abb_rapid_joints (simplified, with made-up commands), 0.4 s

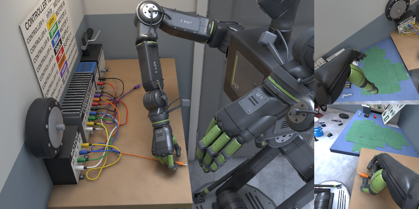R joints 110 16 -136 112 -30 6 160, 332 56 877, -38 19 -90, 45 89 -1, 16, tips 17 25 106, 17 69 108, 6 43 74, -10 41 66, -22 39 59. L joints 22 120 19 117 117 -79 33, 330 334 1232, 0 0 -100, -100 0 0, 96, tips 15 12 123, 21 -106 124, 4 -106 125, -13 -107 122, -28 -104 102. Torso joints 396. Base. Camera 548 653 1634, -19 -76 -63, -97 26 -2
T_ROB_R: MoveAbsJ [110.4,16.0,-135.8,112.4,-30.0,5.9,159.6], v10, fine, tool0;
T_ROB_R: g_MoveTo 16.1;
T_ROB_R: Set_thumb [16.8,25.0,106.0];
T_ROB_R: Set_index [17.0,69.1,107.5];
T_ROB_R: Set_middle [5.8,43.1,74.0];
T_ROB_R: Set_ring [-9.7,40.8,65.7];
T_ROB_R: Set_little [-21.6,39.2,59.5];
T_ROB_L: MoveAbsJ [22.5,120.0,18.9,116.8,117.2,-79.2,33.1], v10, fine, tool0;
T_ROB_L: g_MoveTo 96.0;
T_ROB_L: Set_thumb [15.0,12.0,123.1];
T_ROB_L: Set_index [21.1,-105.7,124.2];
T_ROB_L: Set_middle [4.0,-106.2,125.3];
T_ROB_L: Set_ring [-12.5,-106.9,121.5];
T_ROB_L: Set_little [-28.2,-104.4,102.2];
Set_torso [395.6];
Set_base [0.0,0.0,0.0];

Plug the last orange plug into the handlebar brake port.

T_ROB_R: MoveAbsJ [107.3,16.3,-136.4,111.2,-30.7,4.4,157.9], v50, fine, tool0;
T_ROB_R: g_MoveTo 8.6;
T_ROB_R: Set_thumb [17.8,30.0,106.0];
T_ROB_R: Set_index [17.5,61.9,107.6];
T_ROB_R: Set_middle [5.7,43.5,73.5];
T_ROB_R: Set_ring [-9.8,40.7,65.3];
T_ROB_R: Set_little [-21.4,39.2,59.6];
T_ROB_L: Set_thumb [15.0,11.9,123.1];
Set_base [0.1,0.0,0.0];
